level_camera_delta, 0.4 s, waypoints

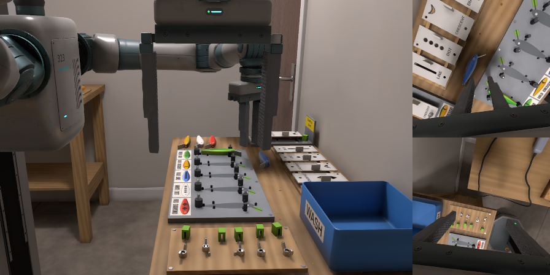R 6 134 442, 0 100 0, -99 0 -11, 128. L 122 298 978, 0 100 1, -79 0 -61, 34. Base. Camera 350, 0 28 96, 100 0 0

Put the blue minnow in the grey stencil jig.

R500500500 L534505491499547500500 B500500500
